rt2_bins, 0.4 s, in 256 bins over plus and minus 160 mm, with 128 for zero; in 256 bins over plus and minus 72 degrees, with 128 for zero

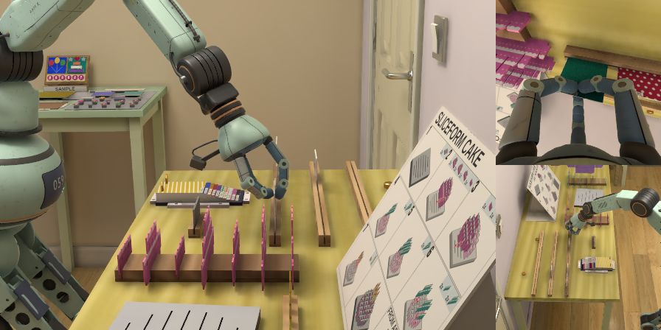R 582 -417 79, 48 -24 -85, 45 89 0, 2, tips 0 -9 133, 8 4 132, -8 4 144. Base. Camera 602 -1570 463, -5 96 -27, 100 5 -2

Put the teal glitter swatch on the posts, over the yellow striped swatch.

0 125 128 149 128 134 128 255 128 128 128 128 128 128 128 128 128 128 128 128
